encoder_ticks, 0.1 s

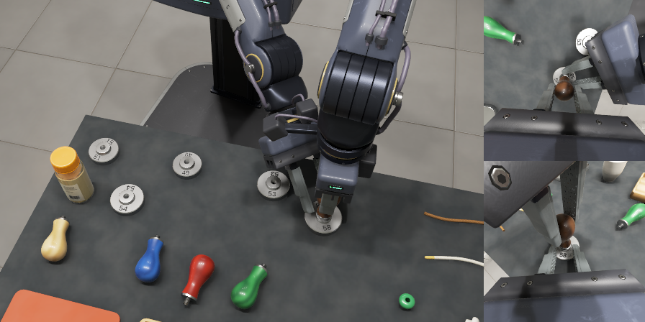R joints -60 95 -19 44 -7 9 19, 505 425 26, 50 58 -64, 75 -66 0, 30. L joints 37 42 22 74 -38 63 -82, 521 439 78, 0 0 -100, -98 -21 0, 34. Torso joints 524. Camera 923 480 721, -52 -23 -82, -41 91 0
1366,3124,1837,2550,1970,2153,2260,30,2467,2529,2295,2893,1617,2764,1112,34,524

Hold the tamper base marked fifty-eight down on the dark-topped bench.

1371,3132,1842,2543,1969,2164,2256,30,2502,2541,2355,2896,1572,2778,790,1,523
